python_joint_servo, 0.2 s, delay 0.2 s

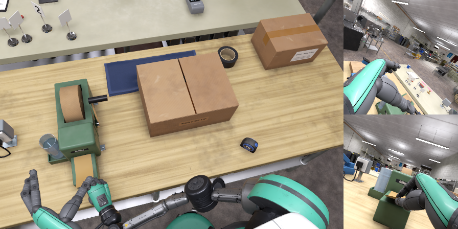R joints 43 -10 -83 50 -47 -81 124, 567 88 100, 78 -6 -62, 55 -40 73, 0, tips 15 40 125, 16 53 126, 6 43 74, -10 40 65, -21 39 59. L joints 48 24 -11 137 23 -92 95, 464 121 586, 63 -72 -29, -77 -61 -18, 96, tips 15 12 123, 21 -106 124, 4 -106 125, -13 -107 122, -28 -104 102. Torso joints 423. Camera 219 106 1202, 24 -39 -89, -77 -64 7
right.servo_j([0.743, -0.177, -1.449, 0.867, -0.813, -1.409, 2.165])
right.gripper.move(0.000)
right.move_thumb(0.015, 0.040, 0.125)
right.move_index(0.016, 0.053, 0.126)
right.move_middle(0.006, 0.043, 0.074)
right.move_ring(-0.010, 0.040, 0.065)
right.move_little(-0.021, 0.039, 0.059)
left.servo_j([0.840, 0.411, -0.191, 2.385, 0.408, -1.601, 1.656])
left.gripper.move(0.096)
left.move_thumb(0.015, 0.012, 0.123)
left.move_index(0.021, -0.106, 0.124)
left.move_middle(0.004, -0.106, 0.125)
left.move_ring(-0.013, -0.107, 0.122)
left.move_little(-0.028, -0.104, 0.102)
torso.move(0.423)

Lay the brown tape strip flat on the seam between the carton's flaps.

right.servo_j([0.746, -0.164, -1.443, 0.903, -0.809, -1.420, 2.144])
right.move_thumb(0.015, 0.047, 0.123)
right.move_index(0.017, 0.046, 0.124)
right.move_middle(0.006, 0.044, 0.068)
right.move_ring(-0.010, 0.041, 0.061)
right.move_little(-0.021, 0.040, 0.055)
